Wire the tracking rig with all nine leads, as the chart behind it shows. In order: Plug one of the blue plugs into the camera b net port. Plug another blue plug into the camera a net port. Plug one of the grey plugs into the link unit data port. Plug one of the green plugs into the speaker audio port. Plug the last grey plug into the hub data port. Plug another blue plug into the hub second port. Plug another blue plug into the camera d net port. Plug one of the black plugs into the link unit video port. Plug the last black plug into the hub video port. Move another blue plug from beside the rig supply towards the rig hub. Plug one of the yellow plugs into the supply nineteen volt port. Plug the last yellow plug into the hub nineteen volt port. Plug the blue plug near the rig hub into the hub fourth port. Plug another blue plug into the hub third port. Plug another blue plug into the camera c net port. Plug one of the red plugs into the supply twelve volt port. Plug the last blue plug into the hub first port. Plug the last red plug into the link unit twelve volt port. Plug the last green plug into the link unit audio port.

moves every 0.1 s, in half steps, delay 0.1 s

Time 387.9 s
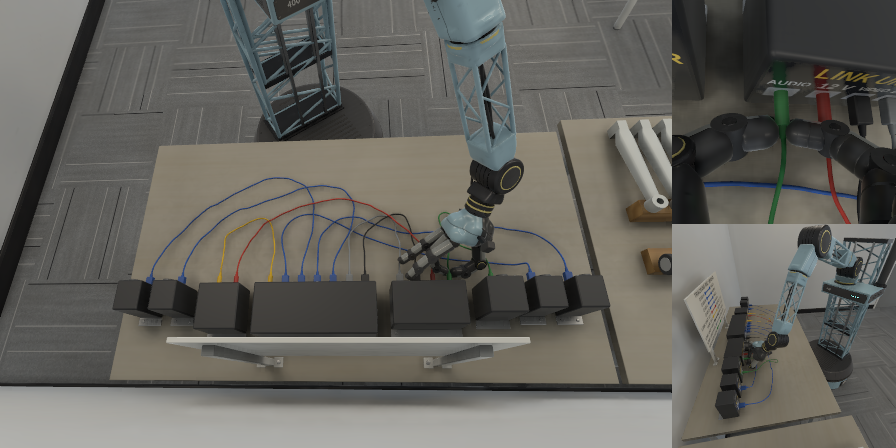C567 R551733309470571436406469510007t500483657i530614666m500513659r470613667e527589402

R499500499t500495500i500511491r500506495
R499500499t500498500m500502500r500505496
Rr500505496
R503496511t500498500m500502500r500505496
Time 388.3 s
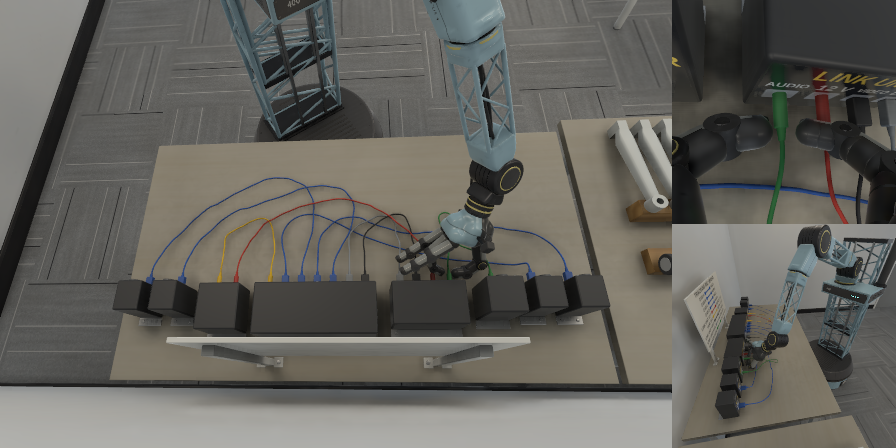C567 R550733309470571436406469510017t500479658i530623659m500519660r470617663e527589401

R507488531t500494500m500506500r500505496
R523478555t500491500m500509500r500504496
R545468575t500488501m500511500e532464542
R556456590t500490502m500509500r500504496
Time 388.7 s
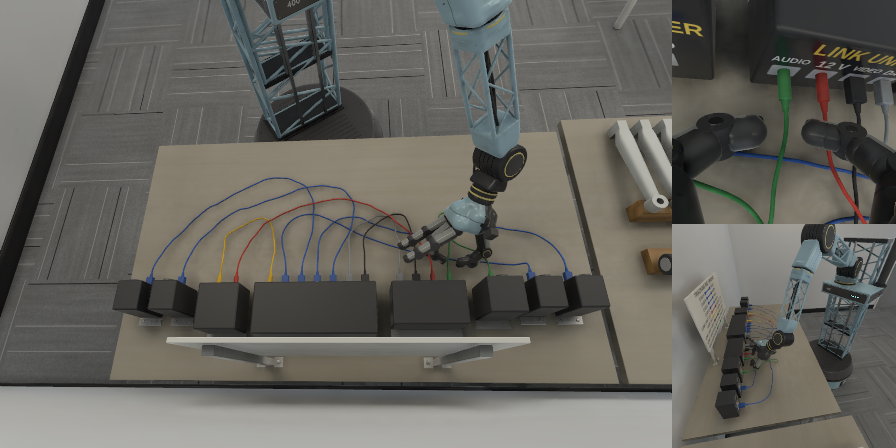C567 R556729320470571436405469510033t500471658i530623658m500527660r470621660e531583407

R544438595t500493501
R517438604
R493458617t500499499
R481478627
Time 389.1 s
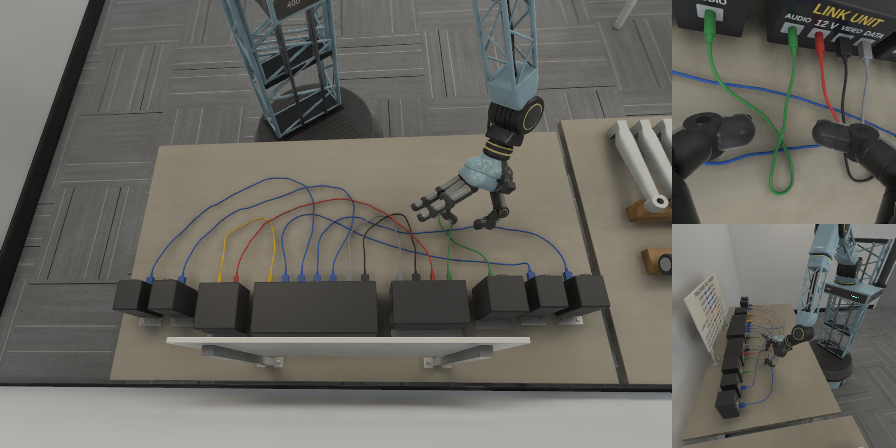C567 R561718340470571436405470510045t500465658i530623658m500533660r470621660e534571416

R475484630r500505496
R474484632
R474482632r500503497
R475484622
